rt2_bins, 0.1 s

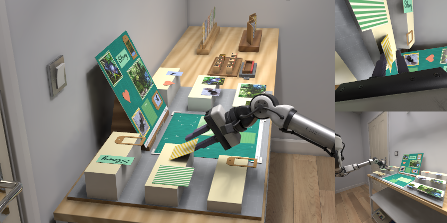R 871 133 109, 83 -15 -54, 53 -9 84, 24. Base. Camera 870 1349 746, 5 -91 -41, -100 -4 -3

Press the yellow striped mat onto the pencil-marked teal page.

0 128 128 128 128 128 128 255 128 128 128
